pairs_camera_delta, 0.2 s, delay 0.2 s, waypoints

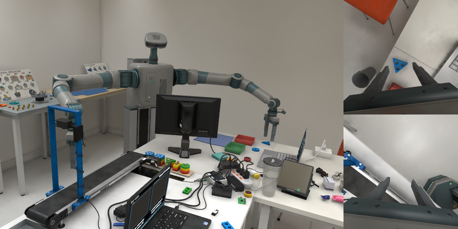R -470 232 1381, -6 96 26, -10 -27 96, 77. L 720 169 2096, -5 96 26, 21 27 -94, 84. Base. Camera 732, 5 -96 -26

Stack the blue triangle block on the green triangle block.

R: position x=+0 y=+0 z=+0 rotation rx=-0.1 ry=+0.5 rz=+0.2 | L: position x=-3 y=+41 z=+10 rotation rx=+0.1 ry=-2.3 rz=-0.3 | base forward=+0 left=+0 turn_left=+0.0
